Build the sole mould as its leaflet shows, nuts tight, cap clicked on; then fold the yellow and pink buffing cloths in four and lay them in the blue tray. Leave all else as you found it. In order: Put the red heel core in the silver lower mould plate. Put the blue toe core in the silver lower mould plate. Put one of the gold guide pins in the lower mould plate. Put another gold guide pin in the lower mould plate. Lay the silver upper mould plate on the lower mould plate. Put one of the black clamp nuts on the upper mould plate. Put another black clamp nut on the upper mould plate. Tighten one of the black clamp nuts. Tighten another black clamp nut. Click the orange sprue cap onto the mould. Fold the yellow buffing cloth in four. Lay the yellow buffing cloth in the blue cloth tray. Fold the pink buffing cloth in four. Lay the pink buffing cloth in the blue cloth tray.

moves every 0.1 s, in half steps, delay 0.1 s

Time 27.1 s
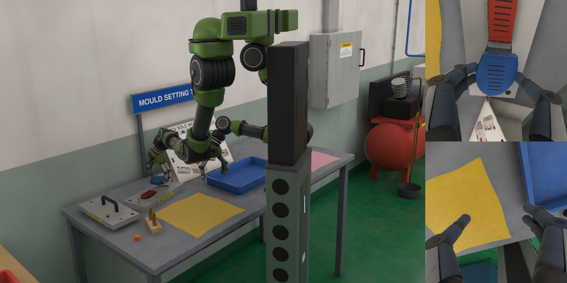C518 R492674686500600500587500549091t500445645i512553646m488554646e587622660 L425686709500600500415500552061t500539645i512462646m488460647e476622622

L501498498
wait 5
R501500496 L501496496
L500496496
hold
R501500496
hold
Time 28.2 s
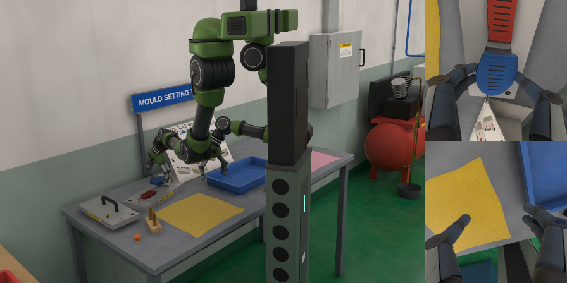C518 R492674686500600500587500549091t500445645i512553646m488554646e587622661 L425686709500600500415500552061t500539645i512462646m488460647e476622622

hold
L501514496499502502500
L502530494
L502538494
L501534496500502500500
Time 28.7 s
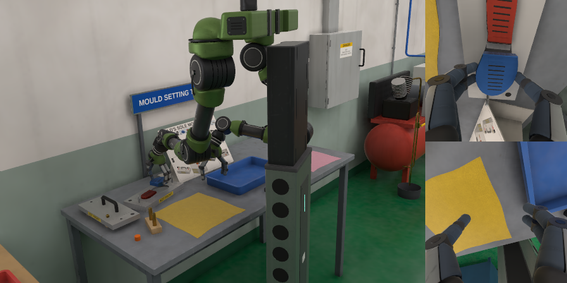C518 R492674685500600500587500549091t500445645i512553646m488554646e587622661 L425689708500600500415500553061t500539645i512462646m488460647e476622622

L501526498
L501520498
L501514498
hold
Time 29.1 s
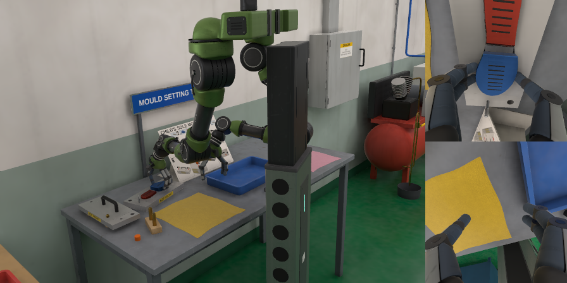C518 R492674685500600500587500549091t500445645i512553646m488554646e587622661 L425694708500600500416500554061t500539645i512462646m488460647e476621622

L501502496
hold
hold
hold
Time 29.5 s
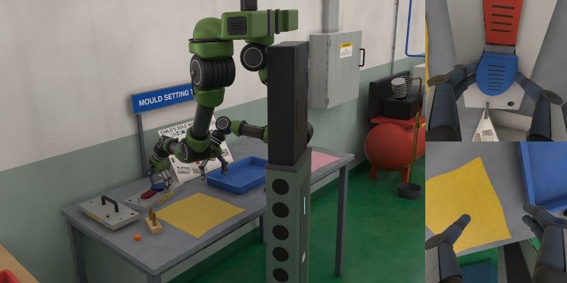C518 R492674686500600500587500549091t500445645i512553646m488554646e587622661 L425694709500600500416500554061t500539645i512462646m488460646e476621623

L501500496t500491499i500507499m500507500
Lt500499500i500500501m500500501
L501502496t500501500i500498500m500498500
Lt500502500i500497500m500497500
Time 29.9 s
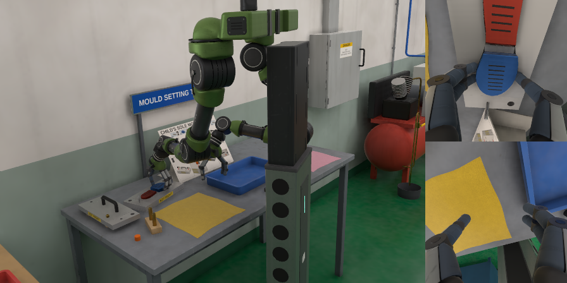C518 R492674685500600500587500549091t500445645i512553646m488554646e587622661 L425694708500600500416500554064t500541645i512461647m488459647e476621622

Lt500503500i500496500m500496500
Lt500506500i500493500m500493500
Li500493500m500493500
Li500494500m500493500
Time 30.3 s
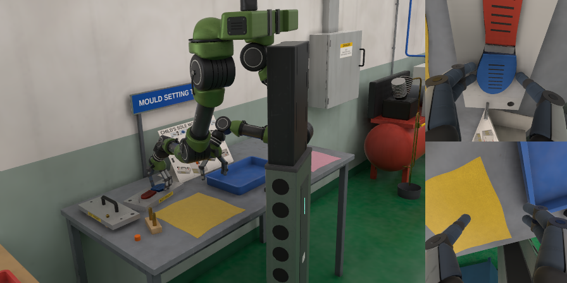C518 R492674685500600500587500549091t500445645i512553646m488554646e587622661 L425694708500600500416500554074t500546645i512456646m488455646e476621623

Li500495500m500494500
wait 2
Li500499500
L501488498m500499500
L501464498i500500501
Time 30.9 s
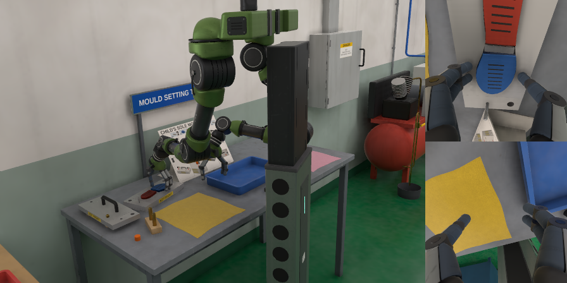C518 R492674685500600500587500549091t500445645i512553646m488554646e587622661 L425695708500600500416500554079t500547645i512452646m488450646e476621622

L503440482502496501500i500502500m500503500
L505430450502486501500m500504500
L506438414500474500500
L506456386500460500500
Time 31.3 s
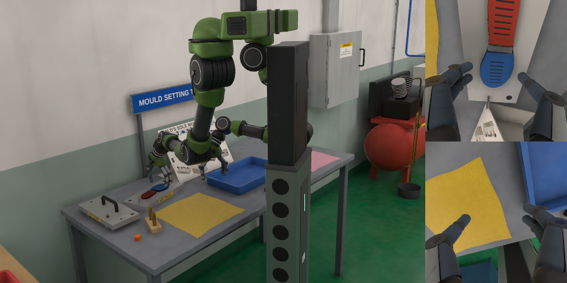C518 R492674686500600500587500549091t500445645i512553646m488554646e587622661 L425686704500600500414499550077t500547645i512453646m488452646e479625616

L509472370500448500500i500501500
L508482361498442499500
L508484361498440499500
L508486361498440499500
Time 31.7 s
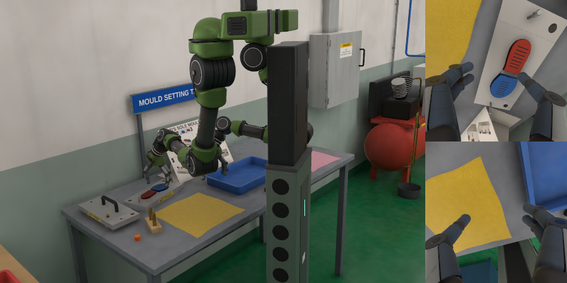C518 R492674685500600500587500549091t500445645i512553646m488554646e587622661 L426681684500600500403500524077t500547645i512454646m488453646e484631601

L508486361498440499500
L508486361498440499500
L509486359498438499500
L509486359498438499500
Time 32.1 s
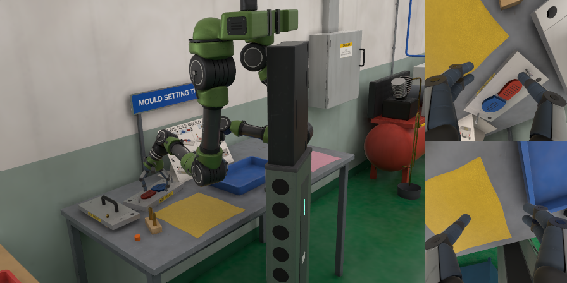C518 R492674685500600500587500549091t500445645i512553646m488554646e587622661 L427679661500600500400500490076t500547645i512454646m488453646e491634588

L509486359497440501500
L508486361497440501500
L509486364498440499500
L507486367500442500500
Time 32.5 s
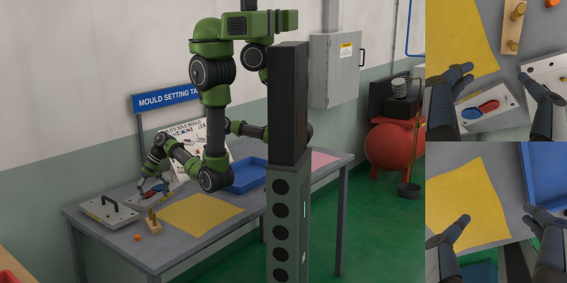C518 R492674685500600500587500549091t500445645i512553646m488554646e587622661 L428676635500600500411500453076t500547645i512454646m488453646e498634578

L506488382500448500500
L505492405497458501500
L504494435498472499500
L503496465
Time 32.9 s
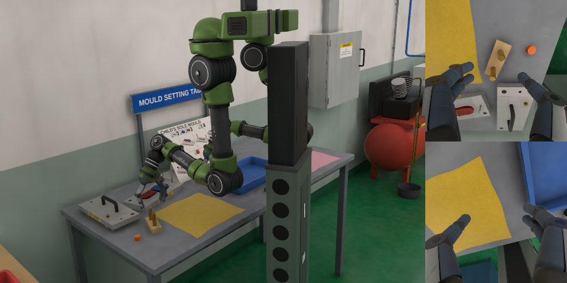C518 R492674685500600500587500549091t500445645i512553646m488554646e587622661 L429674620500600501425500434076t500547645i512454646m488453646e504634572

L502498484498494499500
hold
hold
L500500500
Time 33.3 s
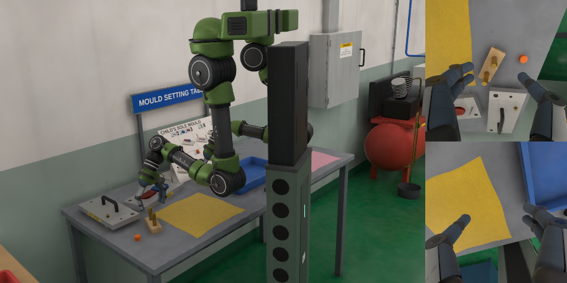C518 R492674685500600500587500549091t500445645i512553646m488554646e587622661 L429674616500600500428500430076t500547645i512454646m488453646e505634572

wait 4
L502500501
hold
hold
L500500500
hold
hold
L501518503t500491500i500509500m500509500
L503536503t500487500i500512500m500512500
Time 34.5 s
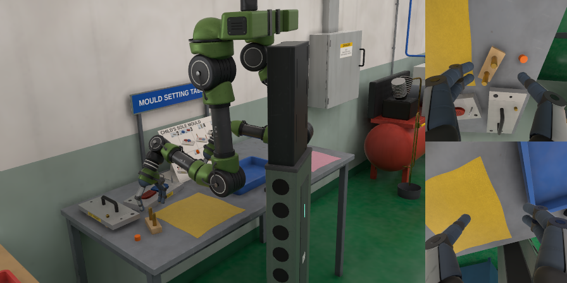C518 R492674685500600500587500549091t500445645i512553646m488554646e587622661 L429674617500600500428500430076t500547645i512454646m488454646e504634572

L503554503t500487500i500512500m500512500
L502558501t500488500i500512500m500512500
L500556500t500499500i500501500m500501500
L501546498t500495499i500504499m500504499
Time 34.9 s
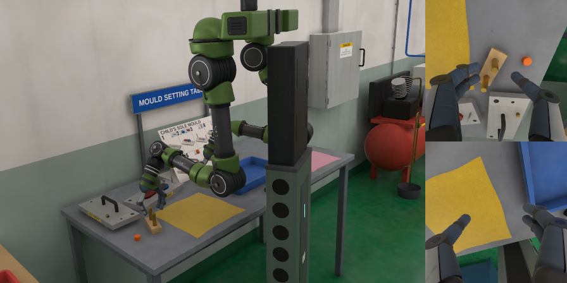C518 R492674685500600500587500549091t500445645i512553646m488554646e587622661 L429683617500600500428500430047t500532645i512468647m488468646e505634571

L503532499t500497500i500503500m500503500
Lt500496500i500505500m500505500
L502506501t500497501m500504501
Lt500499500i500501500m500500501
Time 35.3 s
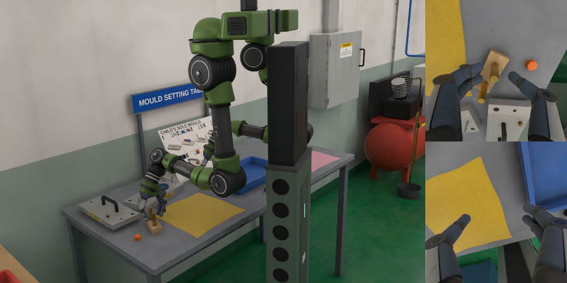C518 R492674685500600500587500549091t500445645i512553646m488554646e587622661 L429688617500600500428500430041t500529645i512471646m488471646e505634571

Lt500493498i500505499m500505499
Lt500499500i500502500m500502500
Lt500495499i500504500m500505499
Lt500502501i500500501m500500501
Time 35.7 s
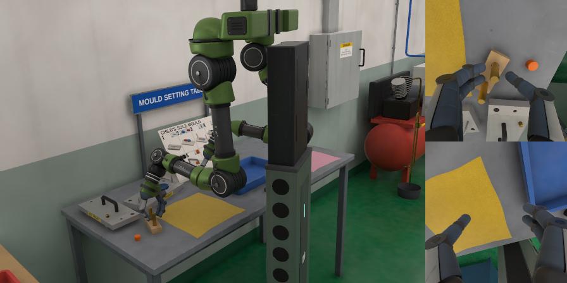C518 R492674685500600500587500549091t500445645i512553646m488554646e587622661 L429688617500600500428500430032t500524645i512475646m488475646e505634571

Rt500509500i500491500m500491500 Lt500497501i500504501m500504501
Rt500513500i500487500m500488500 Lt500497501i500504500m500504500
Rt500513500i500487500m500488500 Li500505500m500506500
Rt500513500i500487500m500488500 Lt500495500i500506500m500506500
Rt500512500i500488500m500488500 Lt500495500i500505500m500505500
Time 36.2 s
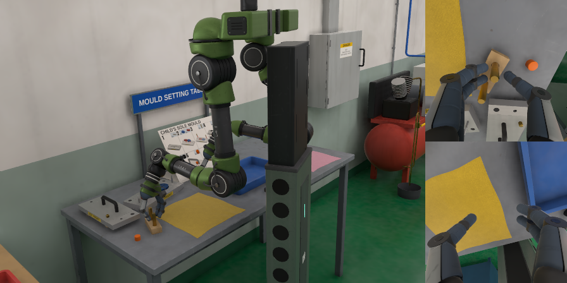C518 R492674685500600500587500549064t500459645i512540646m488541646e587622661 L429688617500600500428500430024t500521646i512480647m488480647e505634571

Rt500512500i500488500m500488500 Lt500495500i500505500m500506500
Rt500505500i500490500m500489500 Lt500495500i500505500m500506500
Rt500505500i500495500m500495500 Lt500495500i500505500m500506500
Rt500504500i500496500m500495500 Lt500495500i500505500m500506500
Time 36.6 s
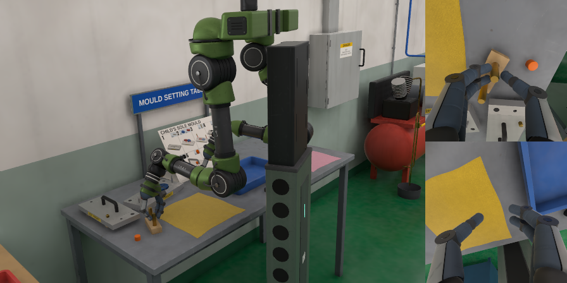C518 R492674685500600500587500549042t500469645i512528646m488529647e587622661 L429688617500600500428500430012t500515646i512486647m488486647e505634571

Ri500499500m500498500 Lt500495500i500505500m500506500
Ri500499500m500498500 Lt500499500i500506500m500503500
Rt500503500i500498500m500498500 Lt500497499i500502499m500503499
Rt500500501i500499500m500499500 Lt500494497i500504498m500505497
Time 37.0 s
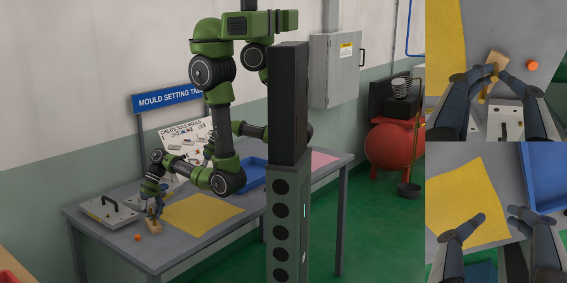C518 R492674685500600500587500549036t500473645i512526646m488526647e587622661 L429688617500600500428500430007t500514646i512489648m488489648e505634571

Rt500499500 Lt500490496i500505497m500507497
Rt500499500 Lt500491496i500506497m500506497
Lt500491496i500507497m500506497
Lm500507497
